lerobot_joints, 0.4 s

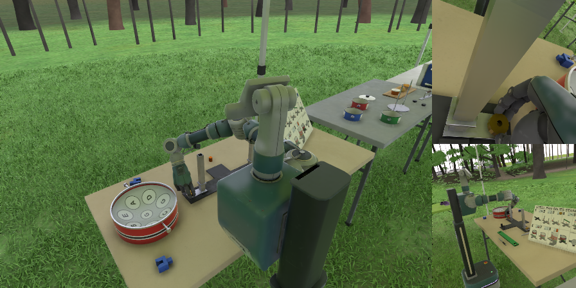R joints 91 16 -114 68 133 -89 -109, 486 -26 31, -8 -16 -98, -91 41 0, 19, tips 8 30 123, 25 64 125, 7 63 124, -11 42 56, -22 42 51. Torso joints 617. Base. Camera -288 428 822, 67 -52 -52, -62 -78 -1
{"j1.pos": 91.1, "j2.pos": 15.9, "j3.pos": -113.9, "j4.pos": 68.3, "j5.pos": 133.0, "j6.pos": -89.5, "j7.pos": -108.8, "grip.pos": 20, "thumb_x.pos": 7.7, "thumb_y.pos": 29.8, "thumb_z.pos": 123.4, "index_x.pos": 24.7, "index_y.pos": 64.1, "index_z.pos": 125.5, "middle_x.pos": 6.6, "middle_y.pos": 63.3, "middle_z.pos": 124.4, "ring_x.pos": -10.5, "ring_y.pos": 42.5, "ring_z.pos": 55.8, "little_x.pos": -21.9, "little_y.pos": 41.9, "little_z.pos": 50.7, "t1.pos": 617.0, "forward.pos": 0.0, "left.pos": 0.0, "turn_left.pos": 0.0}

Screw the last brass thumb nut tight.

{"j1.pos": 91.3, "j2.pos": 16.2, "j3.pos": -113.8, "j4.pos": 68.7, "j5.pos": 133.0, "j6.pos": -89.7, "j7.pos": -108.4, "grip.pos": 26, "thumb_x.pos": 8.2, "thumb_y.pos": 26.2, "thumb_z.pos": 123.4, "index_x.pos": 25.4, "index_y.pos": 66.3, "index_z.pos": 125.6, "middle_x.pos": 7.6, "middle_y.pos": 67.0, "middle_z.pos": 124.7, "ring_x.pos": -10.2, "ring_y.pos": 42.1, "ring_z.pos": 56.1, "little_x.pos": -21.2, "little_y.pos": 41.6, "little_z.pos": 51.4, "t1.pos": 617.0, "forward.pos": 0.0, "left.pos": -0.1, "turn_left.pos": -0.1}
